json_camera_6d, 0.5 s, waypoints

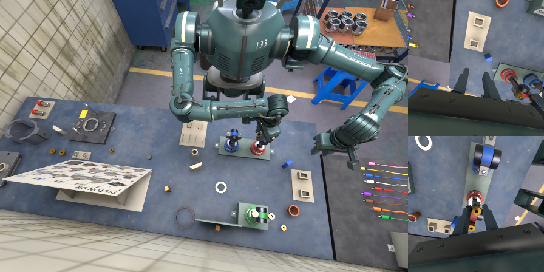R 234 -7 758, 3 41 91, -30 -87 40, 30. L 432 62 683, 5 40 91, -99 -10 10, 32. Base. Camera 1697, -4 -41 -91
{"right": {"position": [0.234, -0.007, 0.758], "rotation": [-0.955, 0.283, -0.092, -0.295, -0.867, 0.400], "gripper": 0.030}, "left": {"position": [0.432, 0.062, 0.683], "rotation": [-0.127, 0.910, -0.395, -0.991, -0.096, 0.097], "gripper": 0.032}, "base": [0.000, 0.000, 0.000]}

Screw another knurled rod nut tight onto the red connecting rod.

{"right": {"position": [0.234, -0.007, 0.758], "rotation": [-0.758, 0.604, -0.246, -0.651, -0.682, 0.332], "gripper": 0.028}, "left": {"position": [0.432, 0.062, 0.683], "rotation": [-0.127, 0.910, -0.395, -0.991, -0.096, 0.097], "gripper": 0.032}, "base": [0.000, 0.000, 0.000]}
